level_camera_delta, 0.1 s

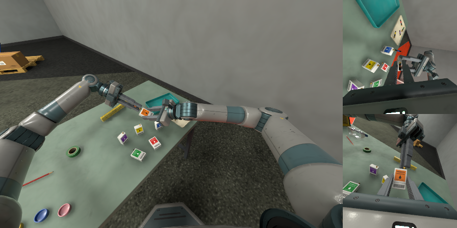R -137 455 449, -81 44 37, 30 -22 93, 44. L -183 430 473, 85 50 -17, 52 -84 17, 16. Camera 611, 0 71 70, 100 0 0

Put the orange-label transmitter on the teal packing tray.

R500500500500500500490 L482490503500500500500
